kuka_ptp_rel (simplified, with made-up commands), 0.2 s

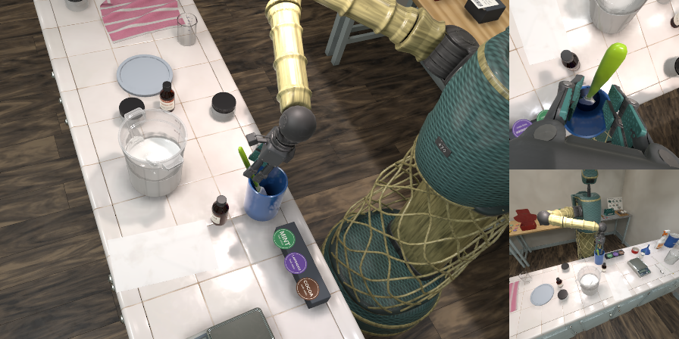R joints 110 42 72 116 85 87 113, 704 -152 200, 24 -20 -95, -64 -77 0, 45. Torso joints 741. Camera 1169 493 1359, -33 -46 -83, -90 42 12

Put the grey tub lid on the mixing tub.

PTP_REL {A1 0.17, A2 -0.08, A3 0.09, A4 0.25, A5 0.19, A6 0.15, A7 0.27}
